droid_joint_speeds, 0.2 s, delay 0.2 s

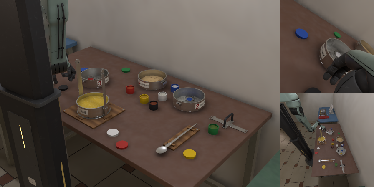R joints -64 13 76 -37 -91 91, 400 386 60, -1 0 -100, 89 -45 -1, 64, tips 19 15 149, 31 97 150, 8 98 150, -13 48 80. Torso joints 784. Base. Camera -851 -1044 999, 71 51 -49, 57 -82 -2

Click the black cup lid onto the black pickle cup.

[-0.02, 0.06, -0.25, 0.00, 0.14, 0.13, 0.46, 0.000, 0.006, 0.000, 0.000, -0.006, 0.000, 0.000, -0.005, 0.000, 0.000, 0.000, 0.000, 0.000, 0.000, 0.000, 0.00]
